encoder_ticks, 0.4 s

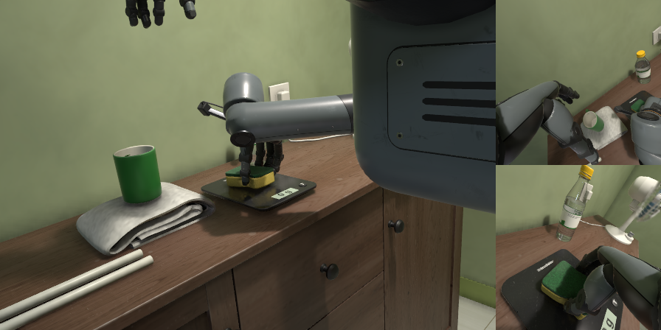R joints 36 31 -45 85 8 -96 118, 648 -236 46, 21 6 -98, 30 -95 0, 50, tips 16 7 124, 26 74 125, 6 73 125, -14 68 121. L joints 100 38 -64 76 -110 87 -122, 604 -52 384, 0 0 -100, -100 0 0, 96, tips 17 13 122, 29 -106 123, 6 -107 125, -18 -107 121. Torso joints 663. Camera -27 343 342, 73 -61 -30, -66 -74 -11
2453,2405,1540,3011,2143,954,3388,50,16,7,124,26,74,125,6,73,125,-14,68,121,3183,2480,1324,2917,791,3039,664,96,17,13,122,29,-106,123,6,-107,125,-18,-107,121,663

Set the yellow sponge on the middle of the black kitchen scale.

2452,2406,1543,3015,2144,952,3387,59,16,0,124,27,86,126,6,86,126,-16,83,123,3182,2480,1324,2917,791,3039,664,96,17,13,122,29,-106,123,6,-107,125,-18,-107,121,663
